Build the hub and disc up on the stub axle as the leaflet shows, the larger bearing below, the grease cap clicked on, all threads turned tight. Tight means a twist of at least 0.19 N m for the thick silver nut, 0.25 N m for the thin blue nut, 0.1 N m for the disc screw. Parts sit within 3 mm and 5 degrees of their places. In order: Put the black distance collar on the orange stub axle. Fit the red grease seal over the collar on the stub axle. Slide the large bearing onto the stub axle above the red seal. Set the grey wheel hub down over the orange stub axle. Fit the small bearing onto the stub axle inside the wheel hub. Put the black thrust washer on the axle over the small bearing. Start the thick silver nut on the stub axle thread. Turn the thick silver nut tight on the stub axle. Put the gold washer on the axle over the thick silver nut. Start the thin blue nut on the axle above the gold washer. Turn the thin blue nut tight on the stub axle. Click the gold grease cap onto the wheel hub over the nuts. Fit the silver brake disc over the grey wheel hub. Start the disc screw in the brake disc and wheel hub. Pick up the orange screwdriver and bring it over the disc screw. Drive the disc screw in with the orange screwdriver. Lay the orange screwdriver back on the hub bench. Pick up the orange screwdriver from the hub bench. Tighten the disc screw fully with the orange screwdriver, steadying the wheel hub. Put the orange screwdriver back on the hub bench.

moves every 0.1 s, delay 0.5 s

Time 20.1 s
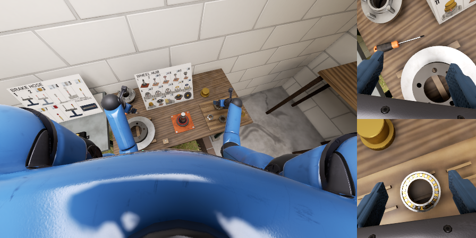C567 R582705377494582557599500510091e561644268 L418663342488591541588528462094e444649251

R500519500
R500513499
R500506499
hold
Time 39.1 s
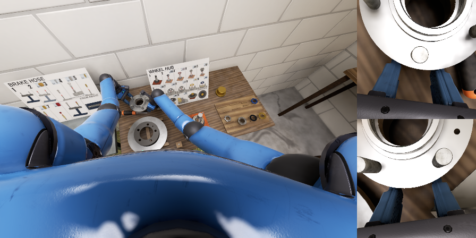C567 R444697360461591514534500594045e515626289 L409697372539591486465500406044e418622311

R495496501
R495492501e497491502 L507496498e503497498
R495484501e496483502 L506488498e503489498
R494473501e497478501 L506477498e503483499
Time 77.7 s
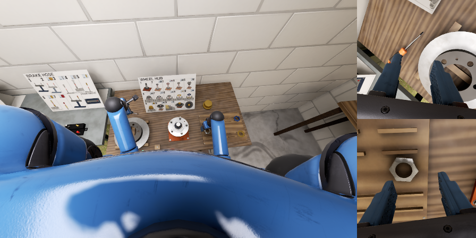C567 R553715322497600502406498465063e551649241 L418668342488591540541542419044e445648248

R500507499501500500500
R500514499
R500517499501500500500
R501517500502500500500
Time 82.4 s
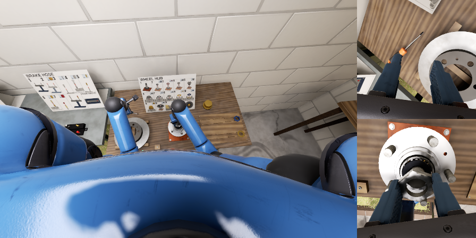C567 R497687323499600500594500535046e541646258 L418668342488591540541542419044e445648249

R501507500
R501502500500500499500
hold
hold
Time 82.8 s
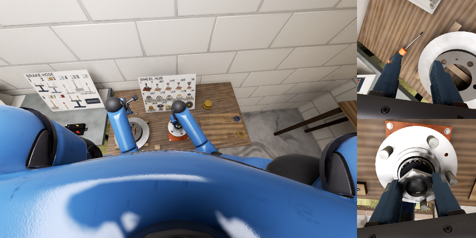C567 R498692323499600499594501534046e541646258 L418668342488591540541541419044e445648248

R501501500500523499500
R501501500500546499500
R501501500500554499500
R501501500500555499500
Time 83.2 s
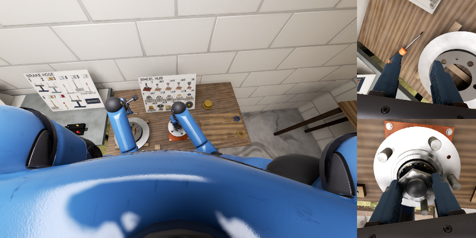C567 R497694324499600499594501535046e541646258 L418668342488591540541542419044e445648249

R501501500500555499500
R500501500500555499500
R500501500499555499500
R500501500499555499500
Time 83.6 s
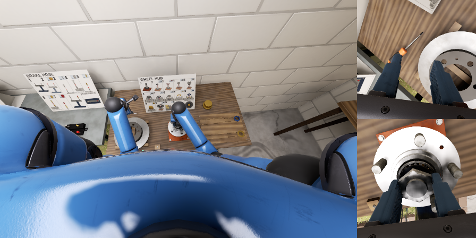C567 R497694324499600500600501491046e541647258 L418668342488591540541542419044e445648249

R500501500499555499500
R500501500499555499500
R500501500499554499500
R500501500499555500500
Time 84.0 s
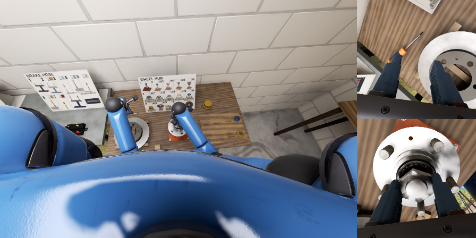C567 R497694324499600500560501420046e541647257 L418668342488591540541542419044e445648249

R500501501499555500500
R500501501499555500500
R500501501499555500500
R500501501499554500500
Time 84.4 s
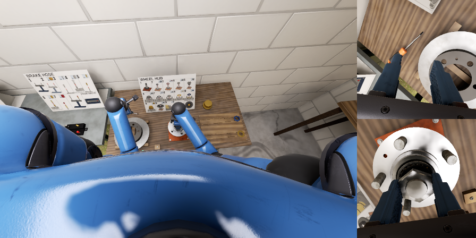C567 R498694324500600501472501404046e541647257 L418668342488591540541542419044e445648249

R500500501499555501500
R500500501499555501500
R500500501500555501500
R500500501500555501500
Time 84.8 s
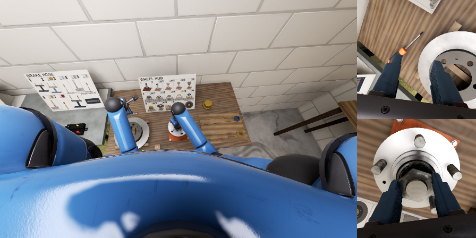C567 R498694324500600501410501457046e541647258 L418668342488591540541542419044e445648249

R501500501500555501500
R501500501500554501500
R501500501500554500500
R501500501500555500500
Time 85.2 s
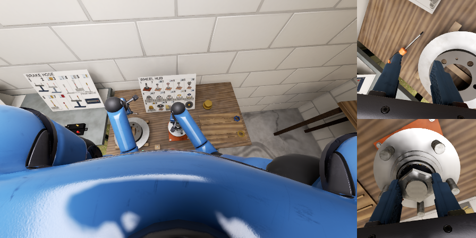C567 R498694323501600500404501527046e541647258 L418668342488591540541542419044e445648249

R501500501501555500500
R501500501501555500500
R501500501500554500500
R501500501501550500500
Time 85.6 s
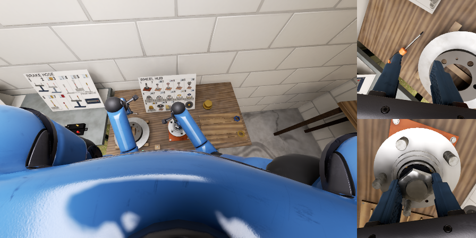C567 R498694323500600499465501594046e541646258 L418668342488591540541542419044e445648249

R501500500501531500500
R501500500500511500500
hold
hold
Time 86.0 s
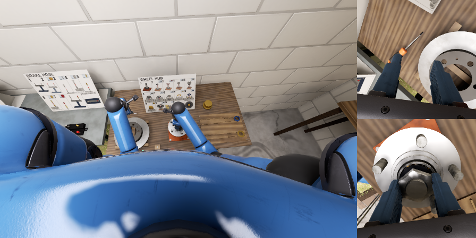C567 R497694323500600499546501589046e541646258 L418668342488591540541542419044e445648249

R501500500500500499513
hold
hold
hold
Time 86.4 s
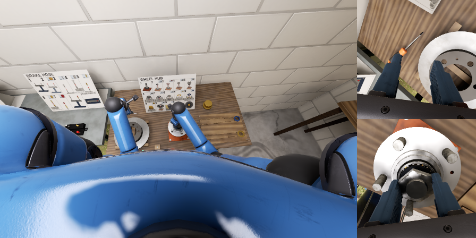C567 R497694323500600499569501573046e541647258 L418668342488591540541541419044e445648249

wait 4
R500500500500496500500
R500500500500476500500
R500500500500454500500
R500500500500445501500
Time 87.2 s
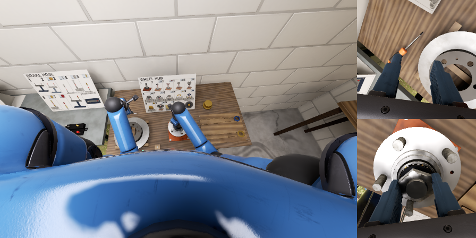C567 R498694323500600499569501572048e541646258 L418668342488591540541541419044e445648249

R500500500500444501500
R500499500500443500500
R500499500500443500500
R500500500500443500500
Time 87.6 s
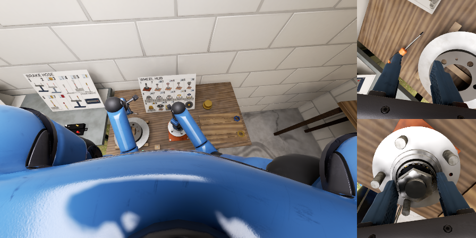C567 R498694323500600499548500588059e541646258 L418668342488591540541542419044e445648249

R500500500500443500500
R500500500500443500500
R500500500500443501500
R500500500500443500500
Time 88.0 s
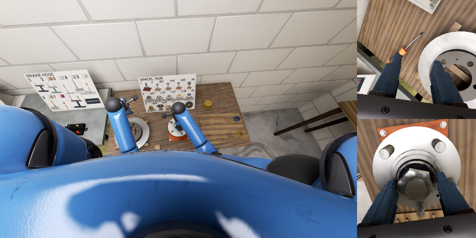C567 R498694324500600500464500593059e541647258 L418668342488591540541542419044e445648249

R500499500500444500500
R500499499500443500500
R500500500500443500500
R500500500500444500500
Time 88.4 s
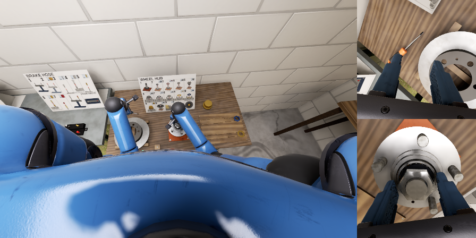C567 R498694324500600500410500543059e541647258 L418668342488591540541541419044e445648249

R500500500500444500500
R500500500500443500500
R500500500500443500500
R500499500500443500500
